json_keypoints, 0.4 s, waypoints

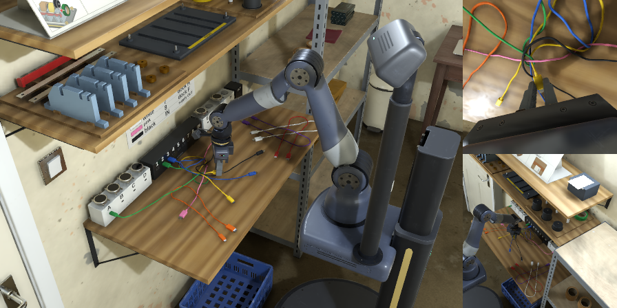R 509 67 963, 7 5 -100, 58 -82 0, 17. Base. Camera -216 1256 2085, 39 -69 -60, -88 -48 -1
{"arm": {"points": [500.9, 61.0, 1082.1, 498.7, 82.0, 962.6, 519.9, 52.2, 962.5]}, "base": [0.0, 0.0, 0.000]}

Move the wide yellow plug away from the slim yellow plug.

{"arm": {"points": [531.6, 19.9, 1081.4, 522.4, 24.9, 961.4, 541.7, 19.5, 961.4]}}
